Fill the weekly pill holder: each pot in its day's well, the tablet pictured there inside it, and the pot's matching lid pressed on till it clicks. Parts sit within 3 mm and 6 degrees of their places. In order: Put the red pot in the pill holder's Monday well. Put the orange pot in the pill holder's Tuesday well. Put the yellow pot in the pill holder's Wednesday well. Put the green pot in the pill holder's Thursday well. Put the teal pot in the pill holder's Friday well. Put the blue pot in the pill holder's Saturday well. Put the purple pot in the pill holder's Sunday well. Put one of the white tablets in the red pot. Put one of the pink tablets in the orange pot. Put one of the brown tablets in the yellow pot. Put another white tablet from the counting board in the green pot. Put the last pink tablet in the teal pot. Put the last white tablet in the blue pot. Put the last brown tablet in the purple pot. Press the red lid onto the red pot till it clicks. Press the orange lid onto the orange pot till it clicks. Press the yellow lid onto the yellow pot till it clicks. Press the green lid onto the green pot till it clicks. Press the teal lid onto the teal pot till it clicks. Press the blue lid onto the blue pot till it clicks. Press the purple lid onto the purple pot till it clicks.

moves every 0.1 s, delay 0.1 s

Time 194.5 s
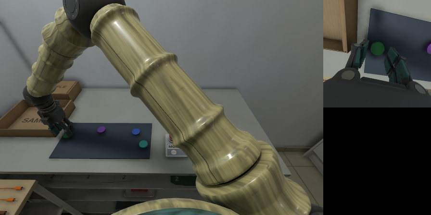C542 R375646365500600500599500490054e467514337 E476542

hold
hold
R501506500
R501512500
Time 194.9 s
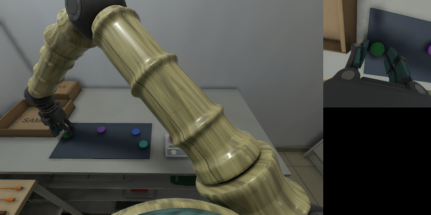C542 R376647365499600500599501490054e467514338 E476542

R500513500
R500509500
R500505500
hold
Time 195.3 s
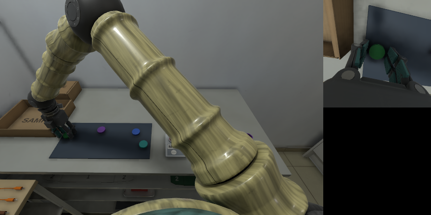C542 R376652365499600500599501490054e466517338 E476542

hold
R500500499500500499460
R500500499500500499460
R500500500500500500460
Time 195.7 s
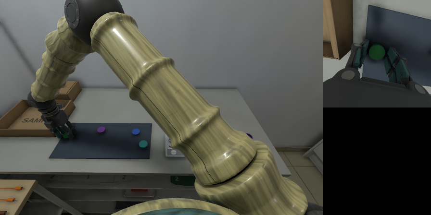C542 R376652365500600500599500490048e465517338 E476542

R500500500500500501461
R501498500
R501490499
R502480499
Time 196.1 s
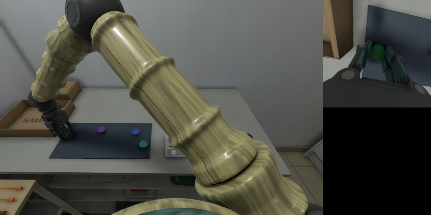C542 R376651365499600500599501490039e466517338 E476542

R511469499e516478499
R523464500e525469499
R538473500e531467501
R548485498e534470502
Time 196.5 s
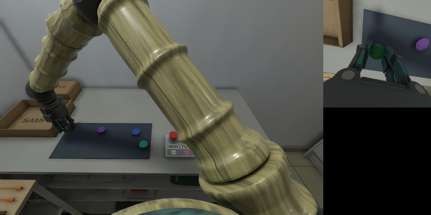C542 R383639365499600500599501490039e472507337 E476542

R553494498e534474503
R554499498e533477503
R554500498e532479503
R554500498e531481502
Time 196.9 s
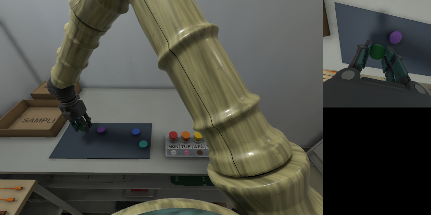C542 R406636364499600500599501490039e487495338 E476542

R554500499e532482501
R554500498e532483501
R554500498e532484500
R553500498e531485499
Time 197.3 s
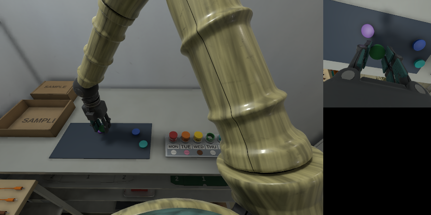C542 R430636364499600500599501490039e502487338 E476542

R553500498e532486499
R554500499e532487498
R554500498e532488498
R553500498e533489497
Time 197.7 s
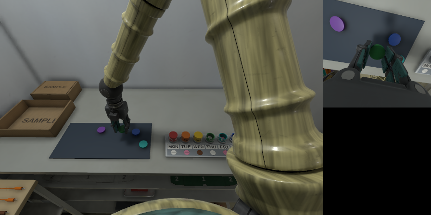C542 R453637364499600500599501490039e516480338 E476542

R553500498e533490496
R553499498e533490495
R554499498e533491495
R553500498e534492495
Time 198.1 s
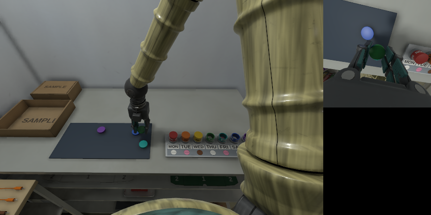C542 R477636363499600500599501490039e532475337 E476542

R553500498
R553500499
R553500499
R553500498e537496492
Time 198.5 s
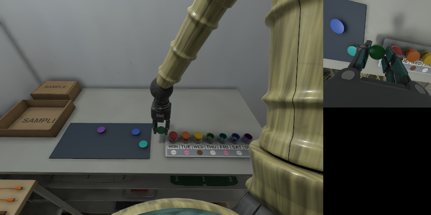C542 R500636363499600500599501490039e548472334 E476542

R553500498
R554500498
R553500499
R553499499e542500487
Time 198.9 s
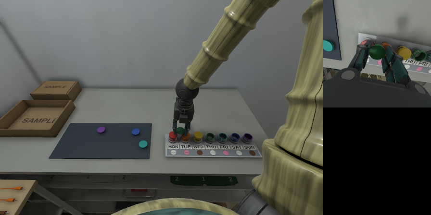C542 R524637362498600500599502490039e565471330 E476542

R553499499e544502485
R552501499e540503484
R546502499e533503485
R539502499e526503488
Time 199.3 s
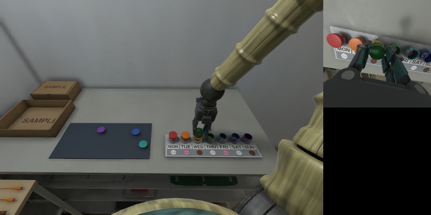C542 R546637361498600500599502490039e585472324 E476542

R531503500e517502492
R523504501e509502497
R512506501499500499500e499502504
R503508501e493502509
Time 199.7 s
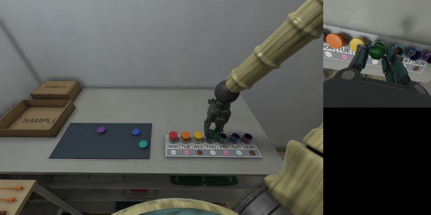C542 R559639361499600500599501490039e595473320 E476542

Re493502507
R499501500
hold
R500500499
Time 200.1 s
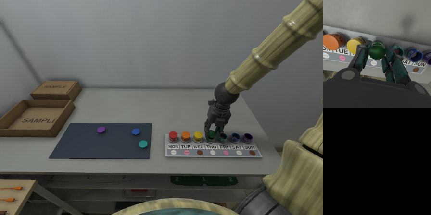C542 R559641361499600500599500490039e594474322 E476542

hold
hold
R500501500
R500503500
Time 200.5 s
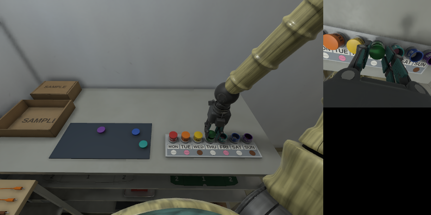C542 R559641361499600500599500490039e593474322 E476542

R499506500
R499508500
R499508500e493503509
R500507500e494503508
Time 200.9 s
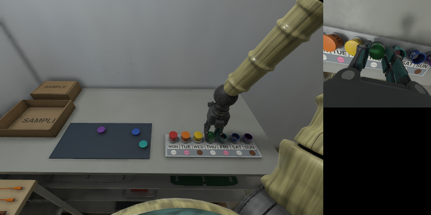C542 R559644361500600499599500490039e591475325 E476542

R500510499e492504511
R500512500500500500500e491505513
R500512500e492506512
R500512500
